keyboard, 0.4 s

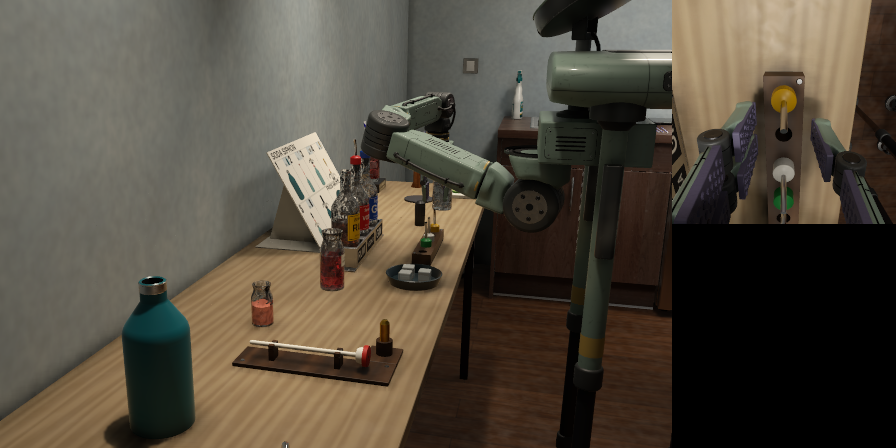R 275 423 1886, 0 100 0, 96 0 -28, 41. Base. Camera 558, 0 26 97, 100 0 0

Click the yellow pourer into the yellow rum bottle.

> f19 s1
